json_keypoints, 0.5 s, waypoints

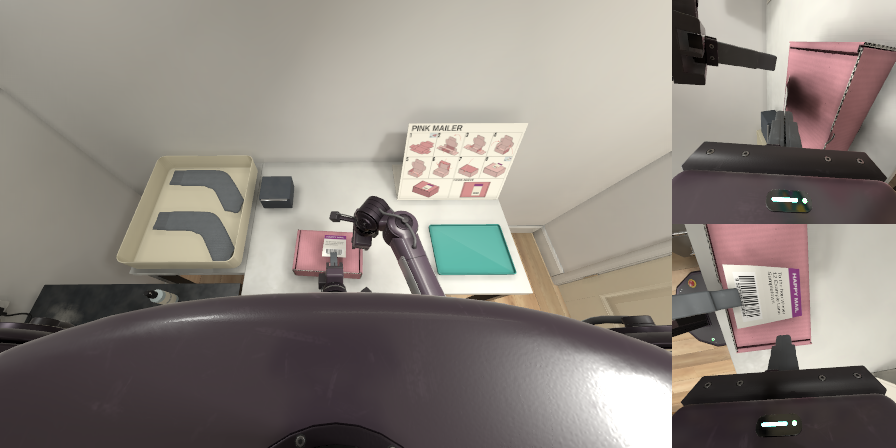R 424 -63 137, 8 14 -99, 99 -7 7, 0. L 367 7 130, 91 3 -42, -42 2 -91, 0. Base. Head 0 63. Camera 117 0 856, 45 0 -89, 0 -100 0
{"right": {"points": [414.1, -79.2, 255.4, 414.1, -62.0, 136.2, 434.0, -63.5, 137.7]}, "left": {"points": [258.7, 3.9, 180.6, 363.2, 7.4, 120.8, 371.7, 6.9, 139.1]}, "base": [0.0, 0.0, 0.000], "head": [-0.001, 1.099]}

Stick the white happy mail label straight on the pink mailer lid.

{"right": {"points": [432.6, -20.0, 234.5, 432.3, -2.6, 115.3, 452.2, -4.0, 116.7]}, "left": {"points": [251.7, 5.7, 143.0, 356.1, 9.2, 83.1, 364.7, 8.7, 101.6]}, "base": [0.0, -0.1, 0.000], "head": [0.001, 1.098]}
